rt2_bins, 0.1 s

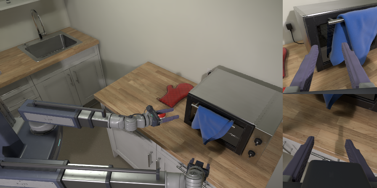R 872 -84 1012, 36 69 -63, 89 -46 0, 61. L 772 139 1130, 93 35 -14, 35 -94 0, 46. Camera 625 -594 1905, -2 76 -65, 100 -2 -5

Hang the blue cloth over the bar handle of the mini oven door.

1 128 128 128 128 128 128 61 128 128 128 128 128 128 110
